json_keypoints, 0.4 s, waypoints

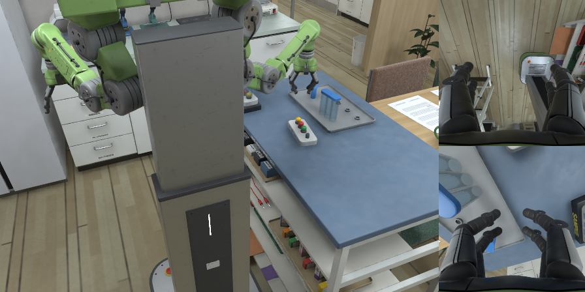R 299 -573 102, 5 -1 -100, 42 91 1, 37, tips 18 -26 147, 18 27 147, -18 27 147, -18 -27 147. L 391 357 187, 0 0 -100, 0 -100 0, 126, tips 18 74 147, 18 -74 147, -18 -74 147, -18 74 147. Base. Camera -940 191 841, 78 -24 -59, -32 -95 -4
{"right": {"points": [292.9, -570.9, 221.8, 286.9, -598.6, 101.8, 310.7, -546.8, 102.2], "thumb": [18.4, -26.4, 146.7], "index": [18.4, 26.6, 146.9], "middle": [-18.4, 26.7, 146.7], "ring": [-18.4, -26.8, 146.6]}, "left": {"points": [390.7, 357.3, 307.2, 390.6, 284.3, 187.2, 390.6, 430.4, 187.2], "thumb": [18.4, 74.0, 146.6], "index": [18.4, -74.1, 146.5], "middle": [-18.4, -74.1, 146.5], "ring": [-18.4, 74.1, 146.5]}, "base": [0.0, 0.0, 0.000]}

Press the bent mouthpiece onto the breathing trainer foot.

{"right": {"points": [383.6, -693.4, 205.0, 359.7, -710.0, 85.1, 396.7, -666.7, 85.2], "thumb": [18.4, -26.0, 146.7], "index": [18.4, 26.3, 146.8], "middle": [-18.4, 26.9, 146.9], "ring": [-18.4, -26.4, 147.0]}, "left": {"points": [390.4, 357.0, 307.4, 390.3, 284.0, 187.3, 390.4, 430.1, 187.4]}, "base": [0.1, 0.0, 0.000]}
